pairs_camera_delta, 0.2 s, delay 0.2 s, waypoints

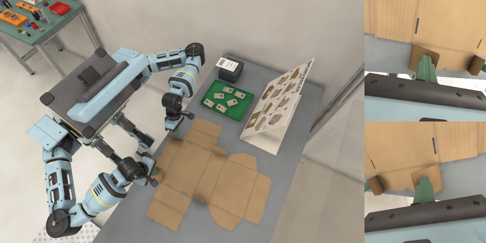R -122 235 1018, 37 27 89, -38 92 -12, 0. L -29 73 1108, 8 78 62, -43 58 -69, 0. Base. Camera 1864, -7 -51 -86

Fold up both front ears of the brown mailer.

R: position x=+13 y=-5 z=+36 rotation rx=-0.9 ry=-0.1 rz=+0.3 | L: position x=-9 y=+35 z=+14 rotation rx=+0.7 ry=+0.3 rz=-0.2 grip=+1 | base forward=-1 left=+0 turn_left=+0.0
